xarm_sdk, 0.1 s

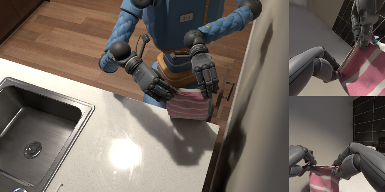R 589 -348 1178, 50 61 -61, 86 -26 44, 0, tips 15 35 124, 24 48 124, 6 48 125, -13 48 120. L 632 -248 1169, 82 -13 -55, -51 26 -82, 0, tips 15 -36 125, 24 -50 125, 6 -51 125, -13 -48 121. Camera 990 -549 1817, -55 15 -82, 38 92 -8
right.set_servo_cartesian([589.0, -347.7, 1178.4, 144.2, -40.8, 98.1])
right.set_gripper_position(0)
right.move_thumb(15.5, 34.9, 124.4)
right.move_index(23.6, 48.4, 124.2)
right.move_middle(5.6, 48.5, 125.0)
right.move_ring(-12.6, 47.5, 120.4)
left.set_servo_cartesian([632.1, -248.3, 1169.4, -124.0, 8.5, -104.5])
left.set_gripper_position(0)
left.move_thumb(15.3, -36.2, 124.7)
left.move_index(23.7, -49.9, 124.8)
left.move_middle(5.6, -51.1, 124.5)
left.move_ring(-12.6, -47.5, 120.5)

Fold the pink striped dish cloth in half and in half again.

right.set_servo_cartesian([596.7, -349.8, 1177.7, 143.6, -40.5, 99.1])
right.move_thumb(17.9, 50.7, 119.6)
right.move_index(22.7, 42.2, 121.5)
right.move_middle(5.6, 44.1, 122.6)
right.move_ring(-12.8, 46.5, 119.9)
left.set_servo_cartesian([637.4, -248.5, 1169.5, -125.2, 8.9, -104.7])
left.move_thumb(17.8, -51.5, 120.1)
left.move_index(22.6, -40.9, 121.4)
left.move_middle(5.6, -47.9, 123.0)
left.move_ring(-13.0, -47.3, 120.4)
